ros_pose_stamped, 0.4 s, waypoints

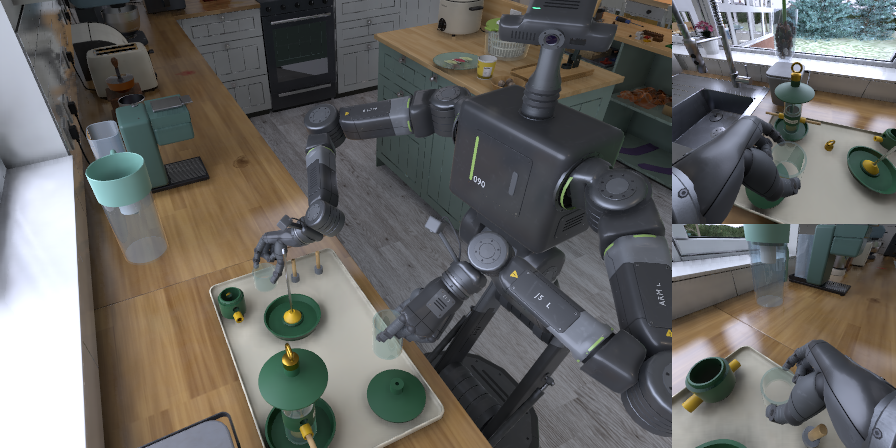R 522 -265 47, 53 13 -84, 24 -97 0, 39, tips 15 8 125, 14 80 126, 6 44 74, -10 40 66, -22 39 59. L 414 121 177, 29 -53 -80, -87 -48 0, 35, tips 15 -13 124, 15 -81 125, 7 -45 63, -10 -43 56, -22 -42 51. Base. Camera 757 575 860, -36 -69 -62, -87 49 -3
right_pose: {position: {x: 0.5221, y: -0.2645, z: 0.0468}, orientation: {x: -0.952, y: -0.116, z: -0.280, w: 0.034}}
right_gripper: {position: 0.0386}
right_thumb: {thumb_x: 0.0148, thumb_y: 0.0084, thumb_z: 0.1248}
right_index: {index_x: 0.0145, index_y: 0.0803, index_z: 0.1258}
right_middle: {middle_x: 0.0062, middle_y: 0.0437, middle_z: 0.0742}
right_ring: {ring_x: -0.0101, ring_y: 0.0404, ring_z: 0.0657}
right_little: {little_x: -0.0216, little_y: 0.0389, little_z: 0.0594}
left_pose: {position: {x: 0.4135, y: 0.1208, z: 0.1767}, orientation: {x: 0.818, y: -0.481, z: 0.272, w: 0.162}}
left_gripper: {position: 0.0347}
left_thumb: {thumb_x: 0.0146, thumb_y: -0.0132, thumb_z: 0.1244}
left_index: {index_x: 0.0149, index_y: -0.0809, index_z: 0.1254}
left_middle: {middle_x: 0.0067, middle_y: -0.0449, middle_z: 0.0628}
left_ring: {ring_x: -0.0102, ring_y: -0.0425, ring_z: 0.0557}
left_little: {little_x: -0.0220, little_y: -0.0420, little_z: 0.0509}
base: {forward: 0.0000, left: 0.0000, turn_left: 0.000}

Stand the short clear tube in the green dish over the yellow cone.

right_pose: {position: {x: 0.5200, y: -0.2593, z: 0.0838}, orientation: {x: -0.950, y: -0.125, z: -0.283, w: 0.035}}
right_gripper: {position: 0.0210}
right_thumb: {thumb_x: 0.0159, thumb_y: 0.0281, thumb_z: 0.1225}
right_index: {index_x: 0.0162, index_y: 0.0622, index_z: 0.1228}
right_middle: {middle_x: 0.0063, middle_y: 0.0437, middle_z: 0.0695}
right_ring: {ring_x: -0.0101, ring_y: 0.0403, ring_z: 0.0611}
right_little: {little_x: -0.0203, little_y: 0.0394, little_z: 0.0553}
left_pose: {position: {x: 0.4135, y: 0.1207, z: 0.1769}, orientation: {x: 0.818, y: -0.481, z: 0.272, w: 0.163}}
left_gripper: {position: 0.0197}
left_thumb: {thumb_x: 0.0159, thumb_y: -0.0314, thumb_z: 0.1221}
left_index: {index_x: 0.0164, index_y: -0.0630, index_z: 0.1224}
left_middle: {middle_x: 0.0068, middle_y: -0.0444, middle_z: 0.0631}
left_ring: {ring_x: -0.0105, ring_y: -0.0424, ring_z: 0.0558}
left_little: {little_x: -0.0215, little_y: -0.0419, little_z: 0.0508}
